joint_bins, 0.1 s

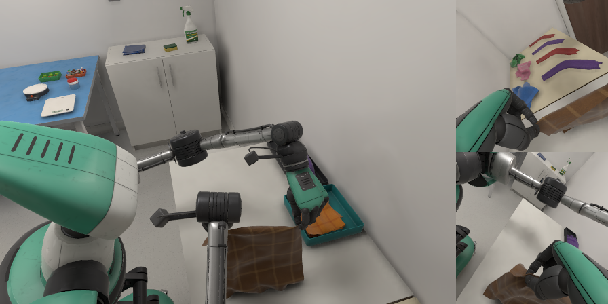R joints 124 51 -64 116 121 -85 -9, 412 -75 238, -1 -7 -100, 12 99 -7, 0, tips 15 44 122, 17 54 124, 7 45 63, -10 43 56, -22 41 51. L joints 118 7 -64 56 102 -83 -31, 620 -82 218, 1 -4 -100, -13 99 -4, 0, tips 15 -41 123, 16 -56 124, 7 -45 63, -10 -43 56, -22 -42 51. Torso joints 87. Base. Camera 374 -477 802, 16 76 -63, 97 -24 -5

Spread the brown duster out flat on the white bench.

127 120 124 128 123 130 131 0 128 128 128 128 128 128 128 128 128 128 128 128 128 128 128 122 136 130 136 129 128 124 0 128 128 128 128 128 128 128 128 128 128 128 128 128 128 128 128 128 128 128
